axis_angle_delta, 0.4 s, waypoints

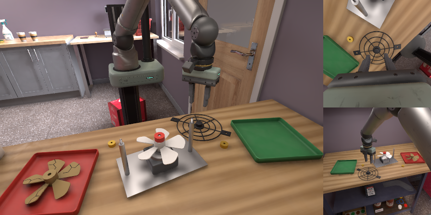R 600 195 970, 0 0 -100, -74 -68 0, 40. Base. Camera 1082 -63 1258, -84 22 -50, 27 96 -3

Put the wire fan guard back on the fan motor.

position: -1.0 1.6 -6.9; rotation: -0.03 -0.02 1.00 4.0
